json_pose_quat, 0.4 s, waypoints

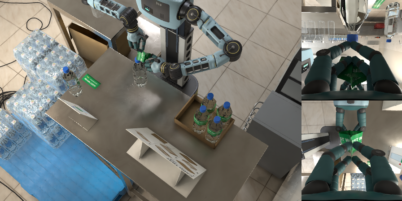R 368 81 394, 0 20 -98, 100 0 0, 0, tips 18 -5 133, 19 9 133, -19 7 134, -19 -7 134. L 366 112 292, -2 -93 -37, 100 -2 0, 0, tips 19 4 131, 19 -9 131, -19 -6 131, -19 7 131. Base. Camera 1164 836 1840, -35 -31 -88, -59 80 -5
{"right": {"position": [0.368, 0.081, 0.394], "rotation": [0.071, -0.704, -0.703, -0.072], "gripper": 0.000, "thumb": [0.018, -0.005, 0.133], "index": [0.019, 0.009, 0.133], "middle": [-0.019, 0.007, 0.134], "ring": [-0.019, -0.007, 0.134]}, "left": {"position": [0.366, 0.112, 0.292], "rotation": [0.391, 0.591, 0.579, -0.403], "gripper": 0.000, "thumb": [0.019, 0.004, 0.131], "index": [0.019, -0.009, 0.131], "middle": [-0.019, -0.006, 0.131], "ring": [-0.019, 0.007, 0.131]}, "base": [0.000, 0.000, 0.000]}

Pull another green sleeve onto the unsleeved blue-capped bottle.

{"right": {"position": [0.367, 0.049, 0.383], "rotation": [0.203, -0.678, -0.677, -0.204], "thumb": [0.018, 0.000, 0.130], "index": [0.019, 0.000, 0.129], "middle": [-0.019, -0.003, 0.130], "ring": [-0.019, 0.003, 0.130]}, "left": {"position": [0.366, 0.111, 0.292], "thumb": [0.019, 0.002, 0.130], "index": [0.019, -0.007, 0.130], "middle": [-0.019, -0.002, 0.130], "ring": [-0.019, 0.003, 0.129]}}
